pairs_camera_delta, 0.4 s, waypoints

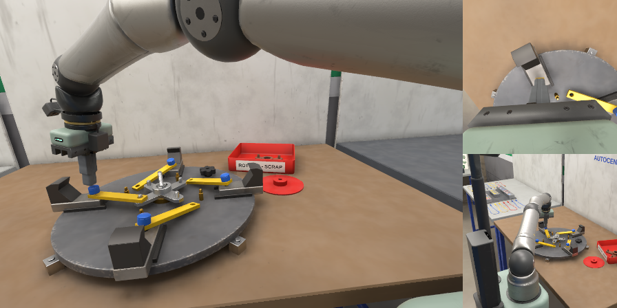R -318 56 506, -11 94 33, 24 -30 92, 0. Camera 287, -5 -95 -30

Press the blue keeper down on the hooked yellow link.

position x=-1 y=+23 z=+8 rotation rx=+0.0 ry=+0.0 rz=+0.1
